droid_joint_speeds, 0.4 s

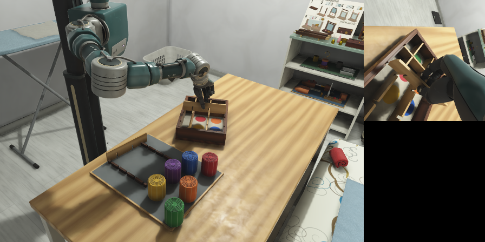R joints 88 48 -96 105 102 -53 -56, 515 -68 102, 28 -6 -96, -19 97 -12, 0, tips 16 41 123, 23 55 123, 3 55 121, -10 40 66, -21 39 59. Torso joints 635. Base. Camera 688 -1043 689, -21 80 -56, 96 28 4

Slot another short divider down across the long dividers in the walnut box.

[-0.04, 0.02, -0.02, 0.02, -0.09, 0.09, 0.12, 1.00, 0.000, 0.000, 0.000, 0.000, 0.000, 0.000, 0.000, 0.000, 0.000, 0.000, 0.000, 0.000, 0.000, 0.000, 0.000, 0.000, 0.000, 0.000, 0.000]
